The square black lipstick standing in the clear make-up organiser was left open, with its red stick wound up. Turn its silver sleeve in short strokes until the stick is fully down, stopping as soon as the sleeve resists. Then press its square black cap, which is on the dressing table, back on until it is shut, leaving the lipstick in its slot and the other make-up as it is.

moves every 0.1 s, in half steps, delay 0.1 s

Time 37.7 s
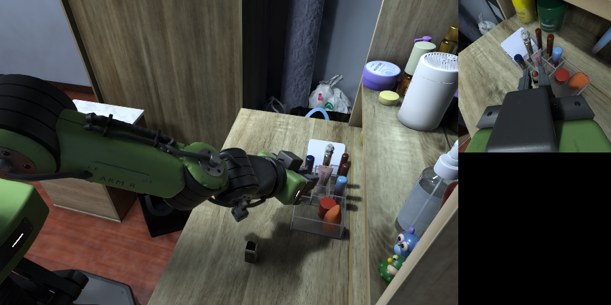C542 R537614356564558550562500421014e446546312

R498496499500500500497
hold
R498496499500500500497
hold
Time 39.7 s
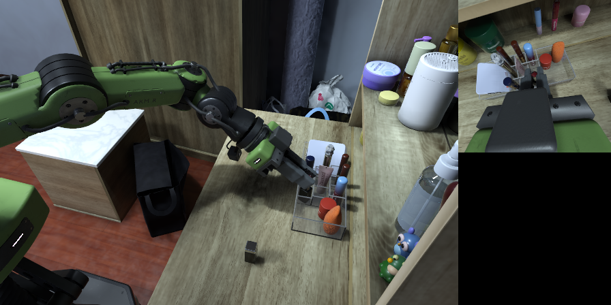C542 R537614353575558469462500408012e439558350

R495498509501516498512e487576518
R494498506499510497500e494534506
hold
R498498496500500500500
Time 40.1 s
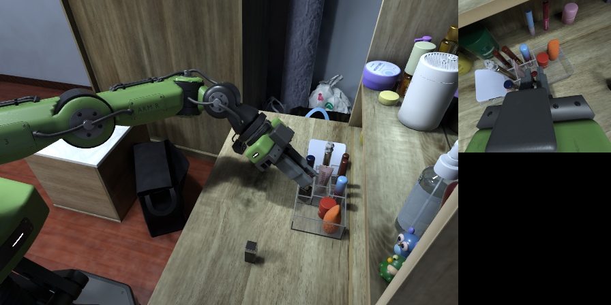C542 R537614354572557460451500413017e437574356

R498496496
hold
R498496496
R499498495500492500500e502460501
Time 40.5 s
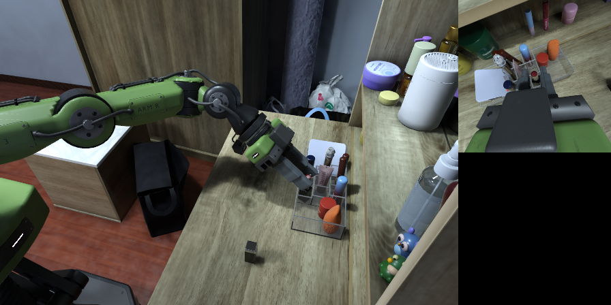C542 R537614354572557460452500412024e437574356

R498498496500482500500
R493494503500476500500
R496494502500470500500e515412455
R498498503499456502500
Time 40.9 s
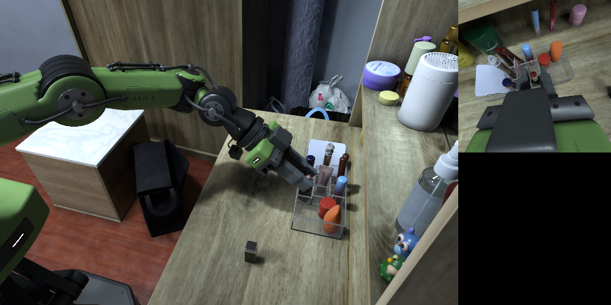C542 R537614354577557473467500406024e439555351

R500496504500442500500e520414409
R497498505502432501500
R495498504502424501500
R495498501500428500500
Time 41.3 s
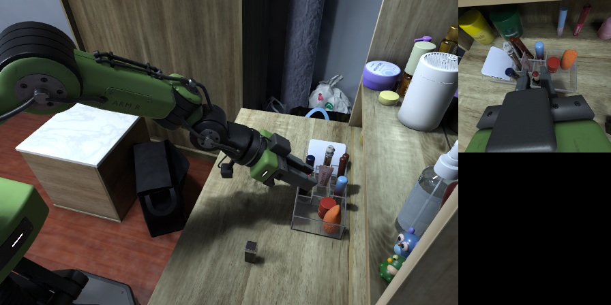C542 R537614355581557511514500401024e442540331

R496496500500442500500
R496498500500462500500
R497498498500482500500
hold
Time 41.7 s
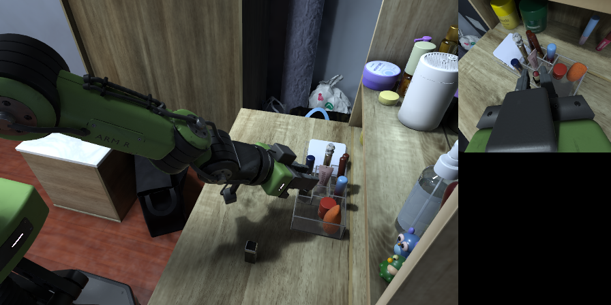C542 R537614356575557534541499409024e444540321

hold
hold
hold
R498498499
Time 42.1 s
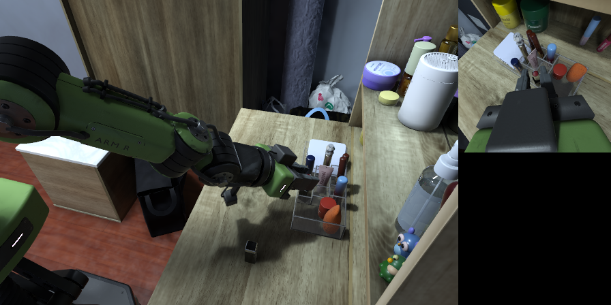C542 R537614355575557534542499409024e444540320

R498500499
R498500499
hold
hold
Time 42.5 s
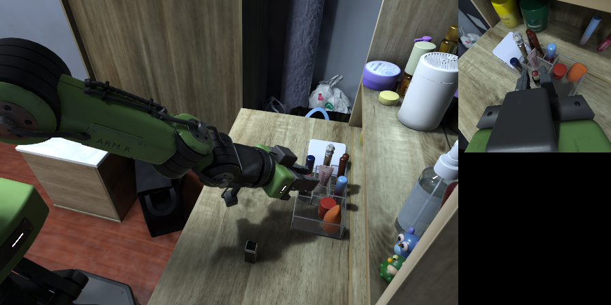C542 R537615355575557534542499409024e444541320

R498496499502500501497
R501496498502500501496
hold
R499496497
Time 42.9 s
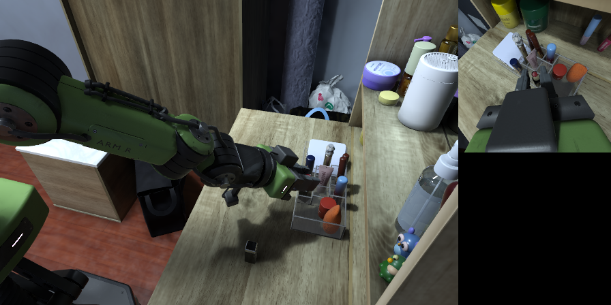C542 R537615355574558535542500409020e444541320

R499496497500500500497
hold
R498496499500500500497
hold
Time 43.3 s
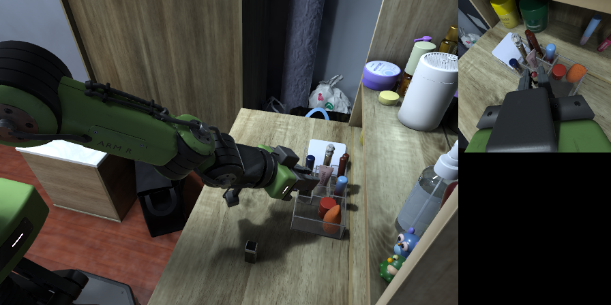C542 R538615355574558535542500409014e444541320

R497496501499500497497
hold
R498496499500502500497
R498496499500510500500
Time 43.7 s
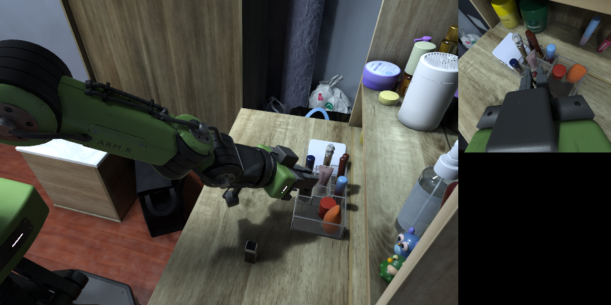C542 R538614355575557534542499409012e444541320

R497496498500522500500
R497498498500534500500
R499498497500544500500
R499498497500552500500
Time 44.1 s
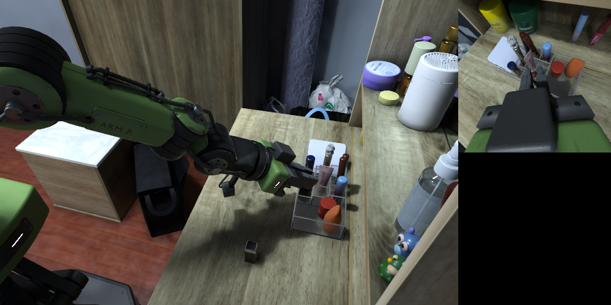C542 R538614355580557519524499403012e443540325

R499498495500556500500
R499498495500556500500
R496498495501552498500
R496498495501540498500
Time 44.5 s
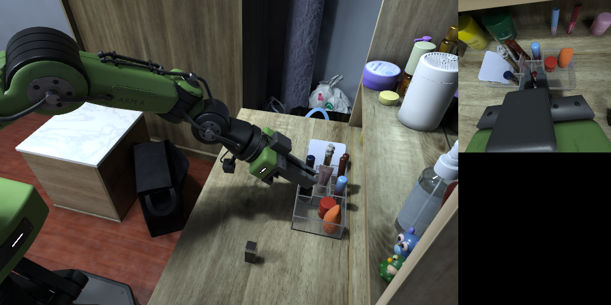C542 R538614354581557487485499401012e441545340

R496496495500528500500
R496494495500516500500
R497492498501504498500
R498490499501490498500
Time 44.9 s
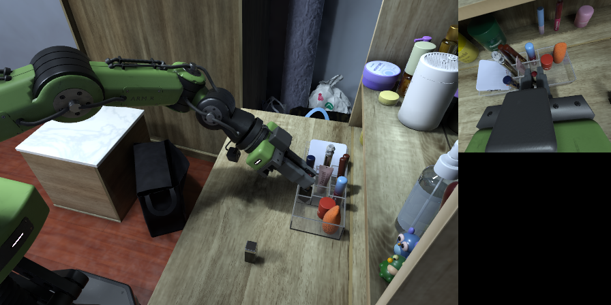C542 R537614354577558473468500405012e439555350

R500488500500476500500
R499492502500454500500
R498496503500440500500
R495498501502442501500
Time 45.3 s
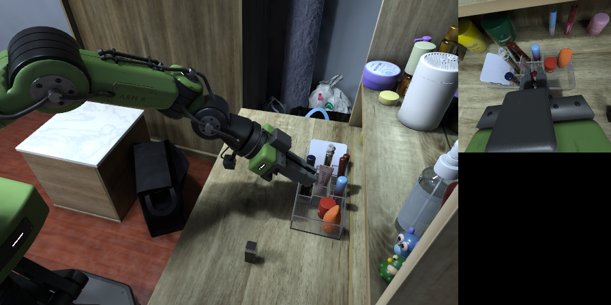C542 R538613355582557497497499400012e441542337

R496500502502454501500
R496502502501472498500
R497504501501490498512
R498502499500498500500
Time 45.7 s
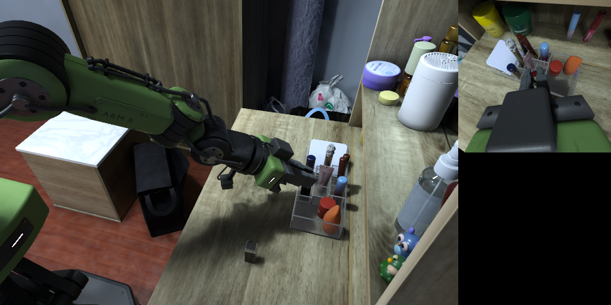C542 R537614355581557515519500402012e442539329

hold
hold
hold
hold
